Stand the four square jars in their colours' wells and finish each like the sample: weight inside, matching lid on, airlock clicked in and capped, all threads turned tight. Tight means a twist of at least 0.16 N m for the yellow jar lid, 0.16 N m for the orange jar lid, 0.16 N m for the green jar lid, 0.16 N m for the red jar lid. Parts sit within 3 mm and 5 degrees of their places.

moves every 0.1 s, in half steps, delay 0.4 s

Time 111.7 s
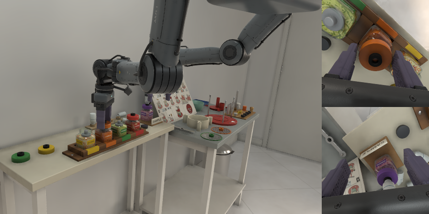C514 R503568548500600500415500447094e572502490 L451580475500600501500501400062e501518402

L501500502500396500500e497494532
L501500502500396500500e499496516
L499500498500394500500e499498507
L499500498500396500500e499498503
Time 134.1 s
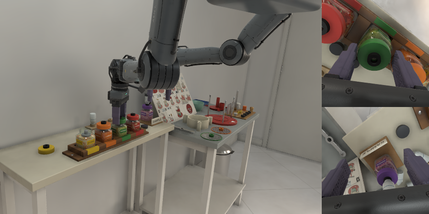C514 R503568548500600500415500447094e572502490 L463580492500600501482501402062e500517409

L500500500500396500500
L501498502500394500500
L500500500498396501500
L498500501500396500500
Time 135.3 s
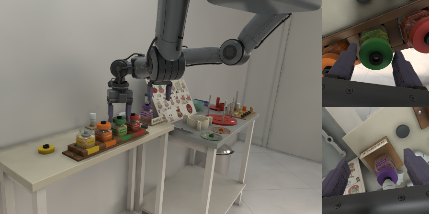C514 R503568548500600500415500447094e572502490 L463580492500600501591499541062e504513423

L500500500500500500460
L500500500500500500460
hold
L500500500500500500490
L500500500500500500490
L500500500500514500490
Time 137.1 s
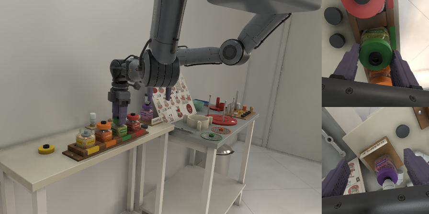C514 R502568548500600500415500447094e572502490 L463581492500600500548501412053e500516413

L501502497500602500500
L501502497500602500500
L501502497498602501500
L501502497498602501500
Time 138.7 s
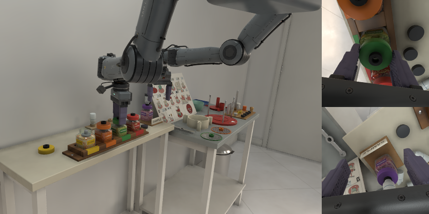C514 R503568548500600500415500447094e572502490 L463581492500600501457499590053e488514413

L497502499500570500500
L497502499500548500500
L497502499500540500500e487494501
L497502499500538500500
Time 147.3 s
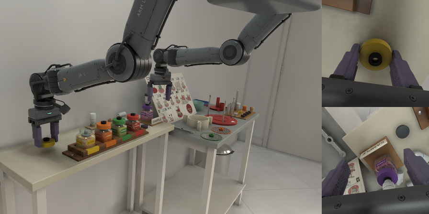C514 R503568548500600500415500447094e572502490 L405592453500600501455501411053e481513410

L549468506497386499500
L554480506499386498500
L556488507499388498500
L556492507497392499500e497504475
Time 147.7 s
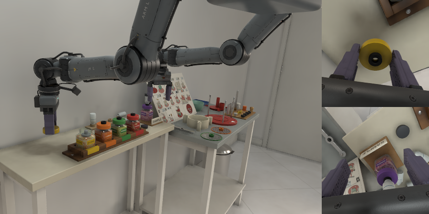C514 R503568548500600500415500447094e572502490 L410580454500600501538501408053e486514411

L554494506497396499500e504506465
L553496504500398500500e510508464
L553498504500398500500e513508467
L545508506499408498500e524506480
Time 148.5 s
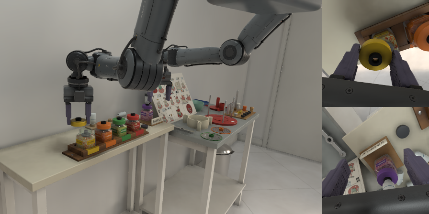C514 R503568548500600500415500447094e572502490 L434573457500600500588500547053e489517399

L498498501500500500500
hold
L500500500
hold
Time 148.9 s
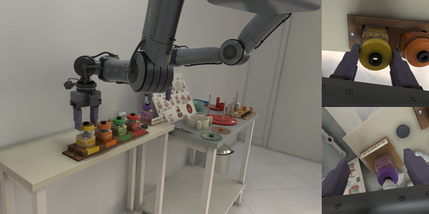C514 R503568548500600500415500447094e572502490 L439577457500600500565500576053e495518400

hold
hold
hold
L500502500
L498506501
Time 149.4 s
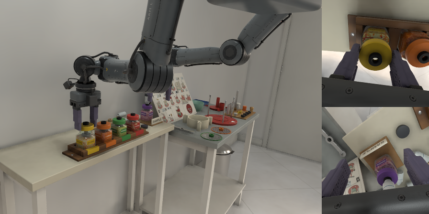C514 R503568548500600500415500447094e572502490 L439577457500600500564500577053e495518400

L498510501
L500512500
L500510500
L500500500
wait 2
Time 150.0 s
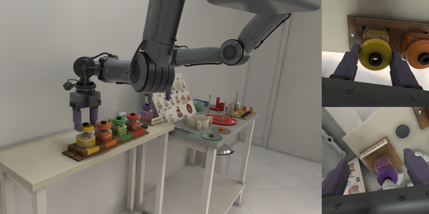C514 R503568548500600500415500447094e572502490 L439578457501600500564500577053e496518401

hold
hold
hold
hold
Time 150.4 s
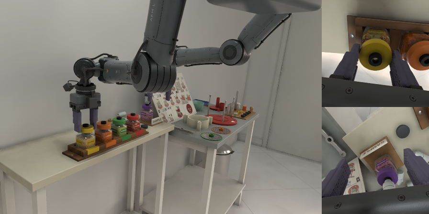C514 R503568548500600500415500447094e572502490 L438579457500600500564500576053e497518402

L500500500502524499500
L500502500502560499500
L500504500502582499500
L500504500502590499500
L502504499502590499500
L502502499502590499500
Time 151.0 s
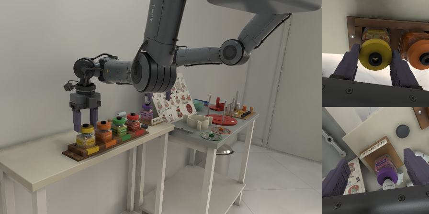C514 R503568548500600500415500447094e572502490 L438579457501600500570500572053e497518402

L502502499502590499500
L501502502502588499500
L501504502500588500500
L500504500500590500500
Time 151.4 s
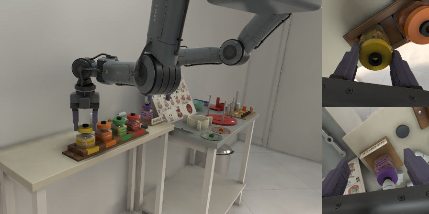C514 R502568548500600500415500447094e572502490 L438579457501600500599499514053e500518398

L502502499502590499500
L504502500502588499500
L503504501500588500500
L500504500500588500500
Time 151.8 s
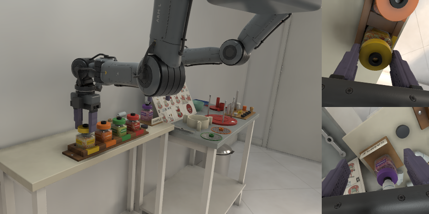C514 R502568548500600500415500447094e572502490 L438579457501600500585499448053e502519396

L503504501500588500500
L503504501500588500500
L503502501502588499500
L503504501502588499500
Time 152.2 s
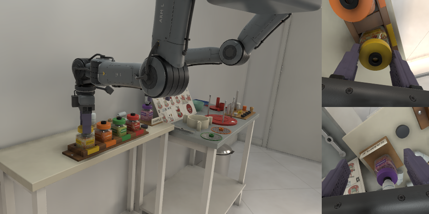C514 R502568548500600500415500447094e572502490 L438579457500600500533500405053e503519395

L501504502500590500500
L503504501500588500500
L503502501502588499500
L503504501502588499500
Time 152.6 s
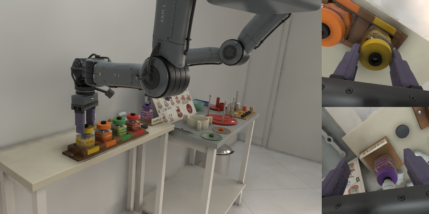C514 R502568548500600500415500447094e572502490 L438580457501600500466501406053e504519395

L501504502502588499500
L503504501502588499500
L503504501502588499500
L503504501500588500500
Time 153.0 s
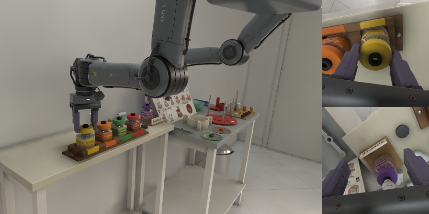C514 R502568548500600500415500447094e572502490 L438580457500600500414500450053e503519396

L503502501500588500500
L503504501502588499500
L501504502502588499500
L503504501500588500500
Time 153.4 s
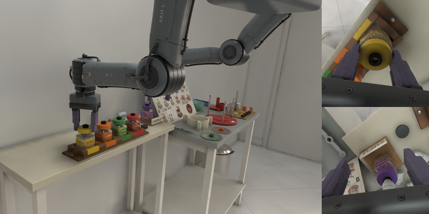C514 R502568548500600500415500447094e572502490 L438580457500600500401500516053e501518398

L503502501500588500500
L503504501502588499500
L501504502502588499500
L503504501502588499500
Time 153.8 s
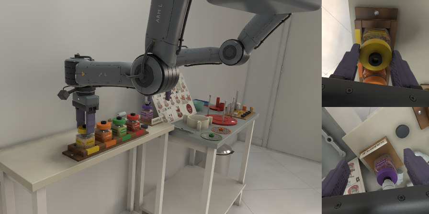C514 R502568548500600500415500447094e572502490 L438580457501600501428500569053e497518400

L503502501502588499500
L503502501502588499500
L503502501502588499500
L503502501502588499500
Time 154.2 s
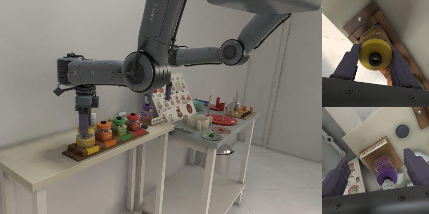C514 R502568548500600500415500447094e572502490 L438580457501600500496500600053e492517402

L503502501502576499500
L501502502502542499500
hold
L503502501
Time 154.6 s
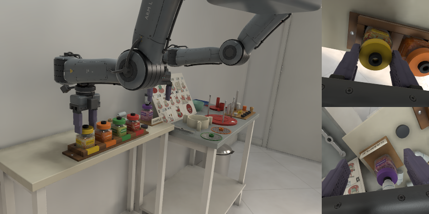C514 R502568548500600500415500447094e572502490 L438580457501600500561500580053e489516402

hold
L503502501502498499510
L503502501501498497509
hold
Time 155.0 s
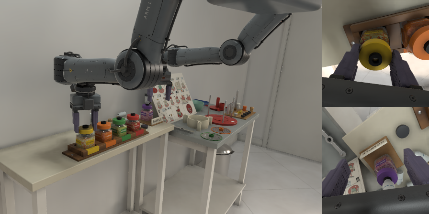C514 R502568548500600500415500447094e572502490 L438580457500600500585500553053e488516401

hold
L496500502501486502500e511502495
L496500502500446500500e539508493
L502500499500410500500
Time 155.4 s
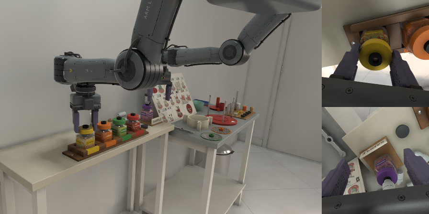C514 R502568548500600500415500447094e572502490 L439580457501600500585500553058e488516401

L504500498500396500500
L499500498498392501500
L498500501498394501500
L501500502500396500500
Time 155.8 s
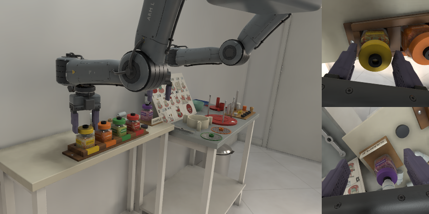C514 R502568548500600500415500447094e572502490 L438580457501600500574499568062e492517401

L500500500500396500500
L499500498498396501500
L500500500498396501500
L500500500498394501500
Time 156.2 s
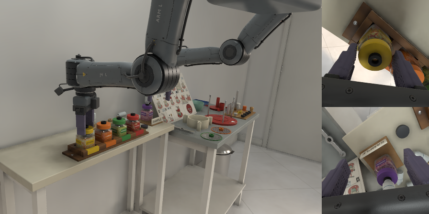C514 R502568548500600500415500447094e572502490 L438581457501600500501500600062e499518399

L502500499500394500500
L500500500500396500500
L500500500500396500500
L500500500498396501500
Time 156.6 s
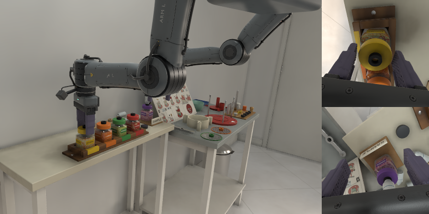C514 R503568548500600500415500447094e572502490 L438581457501600500428500570062e502518397

L500500500497396499500
L500500500499396498500
L500500500500396500500
L500500500498394501500
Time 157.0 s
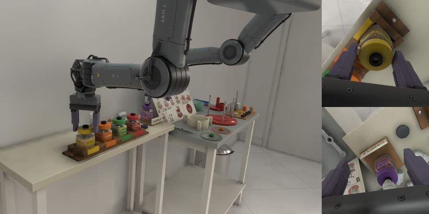C514 R503568548500600500415500447094e572502490 L439581457501600501400501505062e504519395

L500500500498396501500
L498500501500396500500
L498500501500396500500
L500500500497396499500
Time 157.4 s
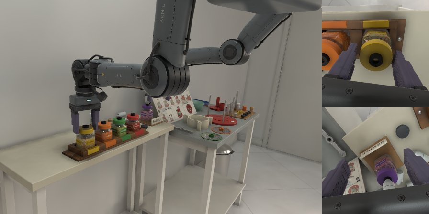C514 R503568548500600500415500447094e572502490 L439581457501600501435501424062e504519396

L499500498497396499500
L500500500500394500500
L501500502500394500500
L501500502497396499500
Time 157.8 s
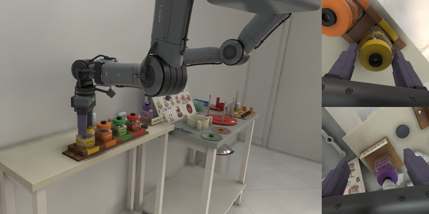C514 R503568548500600500415500447094e572502490 L439581457501600501511501401062e502518397

L500498500497396499500
L499500498500396500500e493498512
L502502499500396500500e501500502
L502500499497396499500e498500496
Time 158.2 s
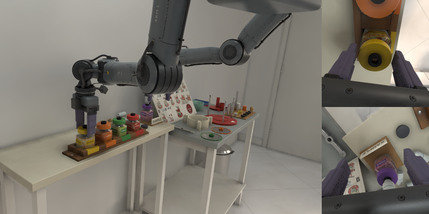C514 R503568548500600500415500447094e572502490 L439581457501600501580500440062e500518401

L498500501498396501500e497498499
L498500501500408500500e501500502
L500500500500448500500
hold
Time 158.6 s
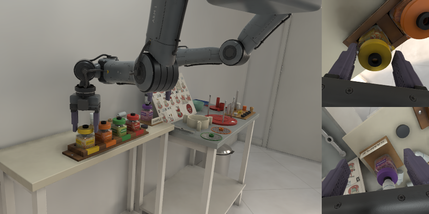C514 R503568548500600500415500447094e572503490 L439581457501600501599499517062e498518404

L500500500
hold
L500500500500500500460
L500500500500500500460
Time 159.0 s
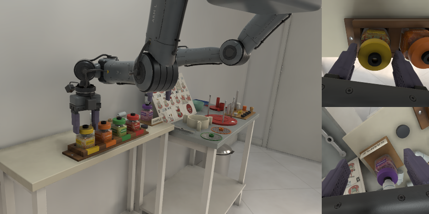C514 R503568548500600500415500447094e572502490 L439581457501600500570499572062e498518404

L500500500500500500460
hold
hold
L501500502500500500490
L501500502500514500490
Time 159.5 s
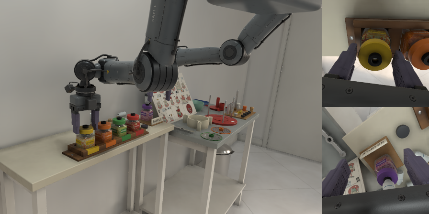C514 R503568548500600500415500447094e572502490 L439581457500600500570500572062e498518404

L500500500502554499490
L500500500502588499500
L503500501500602500500
L503500501500604500500
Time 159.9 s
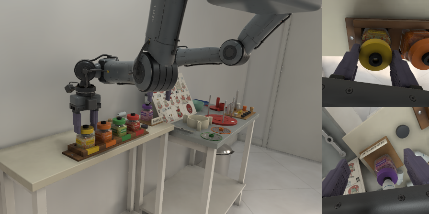C514 R502568548500600500415500447094e572502490 L439580457500600500570500571053e498518404

L501500502502602499500
L501500502502602499500
L503502501502602499500
L503502501502602499500
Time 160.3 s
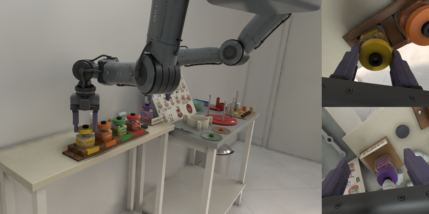C514 R502568548500600500415500447094e572502490 L438581457500600500599500512053e499518400

L503502501502602499500
L503502501502604499500
L503502501502604499500
L503502501502602499500
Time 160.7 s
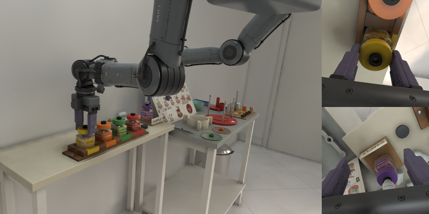C514 R502568548500600500415500447094e572502490 L438581457500600500578499438053e501519397

L503502501502602499500
L503502501502602499500
L503502501502604499500
L503502501501604497500
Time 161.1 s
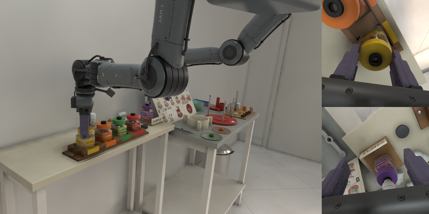C514 R502568548500600500415500447094e572502490 L438581457500600500519500402053e503519395

L503502501501602497500
L504502503501602497500
L504502503501604497500
L503502501501604497500
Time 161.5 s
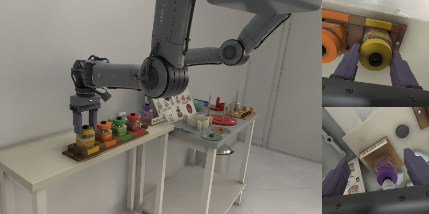C514 R502568548500600500415500447094e572502490 L438581457500600500435500424053e503519394

L503502501501602497500
L503502501501602497500e481496516
L503502501501604497500
L503502501501604497500
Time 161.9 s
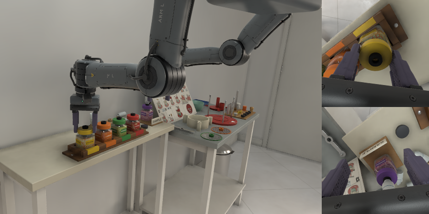C514 R502568548500600500415500447094e572502490 L438581457500600500400500494053e502519396

L503502501500602500500
L502502499500602500500
L500502500499602498500e488498508
L500502500500596500500e500500504
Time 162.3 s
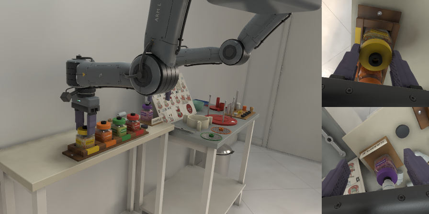C514 R502568548500600500415500447094e572502490 L438581457500600500426500567053e498518398

L503502501502570499500
L503502501502548499500e502500499
L501500502500540500500
L503500501500540500500e503500496
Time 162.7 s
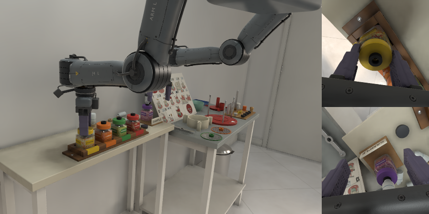C514 R502568548500600500415500447094e572502490 L438581457501600500486500599053e493517399

L501500502502540499500
L503500501502538499500e502502499
L501500502500528500500
L503500501500518500500
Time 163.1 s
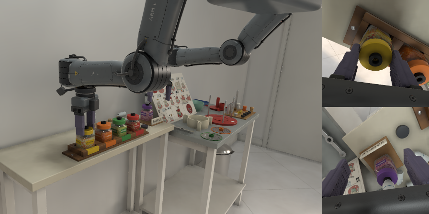C514 R502568548500600500415500447094e572502490 L438581457501600500534500594053e492517399

L503500501502514499500
L500500500500500500500
hold
hold
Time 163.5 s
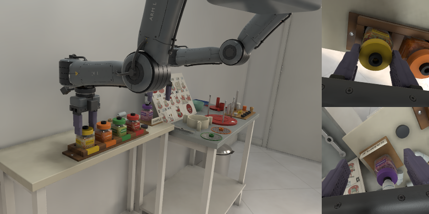C514 R502568548500600500415500447094e572502490 L438581457501600500555500584053e493517399

hold
hold
L501500502500498500500
L501500502500486500500
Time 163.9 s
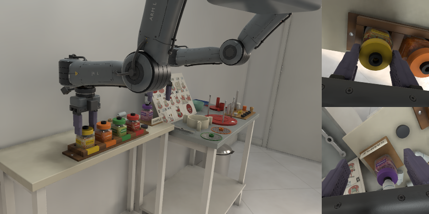C514 R503568548500600500415500447094e572502490 L438581457501600500556500583053e492517400

L500500500500476500500
L500500500500482500500
hold
hold
R505476497507500506500 L500500500500500500510
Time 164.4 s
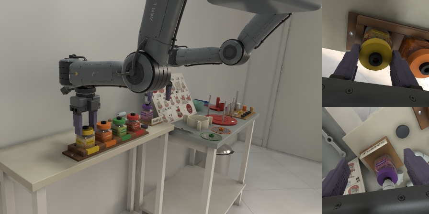C514 R503568548500600500415500447094e572502490 L439581457501600500552500586053e493517400

R512456492513500509500 L499500498500500500509
R511470490510500507500 Le509502496
R503490496 L500500500e519504493
Le521504493
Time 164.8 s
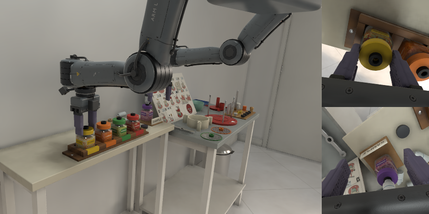C514 R503568548500600500415500447094e572502490 L439581457501600500545499589053e494517400

Le520504491
Le517502490
Le515502491
R502492499503500501500 L500494500
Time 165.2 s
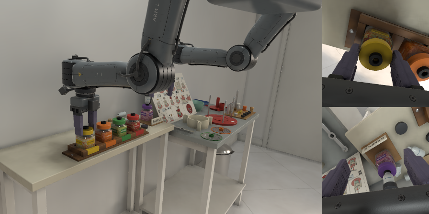C514 R504562547495600507415500447094e577507486 L439582457501600500545499589062e496518399

R511460495512500507500 L505478496
R519432489521500512500 L512462488e537502503
R519430484521500512500 L531462472
R515444489517500512500 L545470459
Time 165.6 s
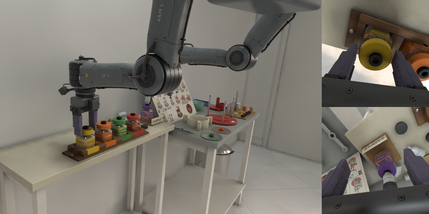C514 R504562547495600506415500447094e577507486 L439582457501600500545499589062e500518398

R508470494510500507500 L544478457
L534484464498500501500
L518492481
hold
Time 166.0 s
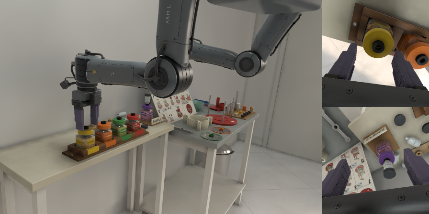C514 R507550545488597519415500447094e587511483 L442575454501600500545499589062e508518398

hold
hold
hold
B502495500
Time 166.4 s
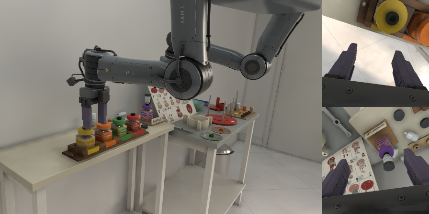C514 R508546544485596523415500447094e590513483 L449571447500600500545500589062e518518394

B506487500
B510479499
R503498505 B514472499
B517464499
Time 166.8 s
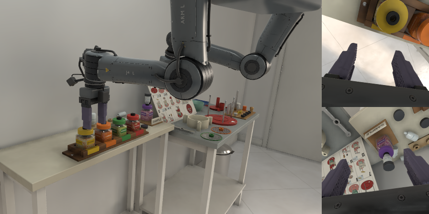C514 R508546544485596523415500447094e590513483 L449571447501600500545500589062e518518394

B520457499
B522452499
B525448499
B526444499
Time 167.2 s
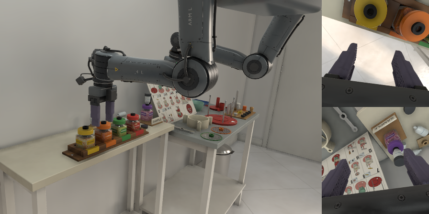C514 R514546554485596523415500447094e595512491 L455571456501600500545500589062e523518402

B528441498
L503500501 B529440498
B529439498
B528440499
